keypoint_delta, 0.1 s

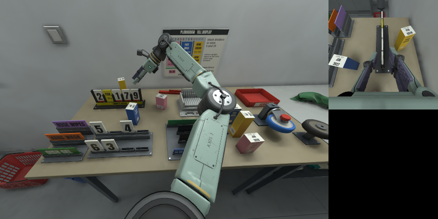R -158 279 588, -70 71 -2, -3 0 100, 29. Base. Camera 454, 0 65 76, 100 0 0

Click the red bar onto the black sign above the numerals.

R553496504498500501502500511 B500500500
